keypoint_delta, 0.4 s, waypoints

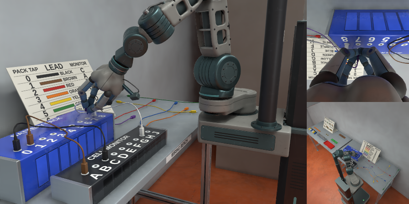R -202 211 854, -58 77 26, -78 -43 -45, 4, tips 0 -6 158, 10 0 159, 0 17 155, -17 0 156. Base. Camera 360, 0 23 97, 100 1 0

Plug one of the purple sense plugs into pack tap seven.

R498509501501501497507505501t500525482i462500471m500472482r529500481 B500500500
